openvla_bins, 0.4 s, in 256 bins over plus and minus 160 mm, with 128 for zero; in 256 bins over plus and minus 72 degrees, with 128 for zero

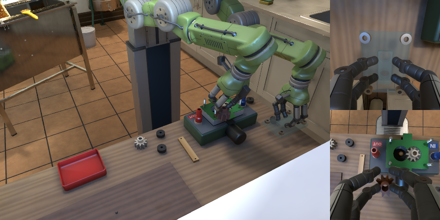R 184 -22 837, -16 53 83, 86 -34 38, 13, tips 18 -15 147, 18 15 146, -18 15 147, -18 -16 147. L 444 34 939, 3 79 61, -46 -54 71, 24, tips 18 20 146, 18 -20 146, -18 -20 146, -18 19 146. Base. Camera 1548, -3 -79 -61

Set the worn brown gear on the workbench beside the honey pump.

125 135 119 128 108 112 27 128 128 128 128 128 128 128 128 128 128 128 128 128 128 128 128 128 128 18 128 128 128 128 128 128 128 128 128 128 128 128 128 128 128
